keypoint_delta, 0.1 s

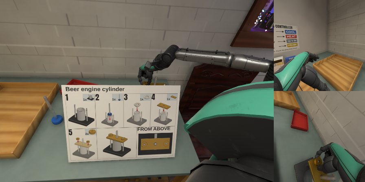R 69 412 544, 1 100 -1, -64 2 76, 5, tips 2 32 125, 27 60 125, 7 45 71, -10 42 63, -22 41 57. L -479 351 85, -9 67 73, 87 41 -27, 96, tips 15 12 123, 21 -106 124, 4 -106 125, -13 -107 122, -28 -104 102. Base. Head -41 37. Camera 555, 4 65 75, 100 -6 0

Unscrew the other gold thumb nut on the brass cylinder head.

R500501501497500504504500496t496502500i503500500m500500499r500500500l501500499 L500500501 B500500500
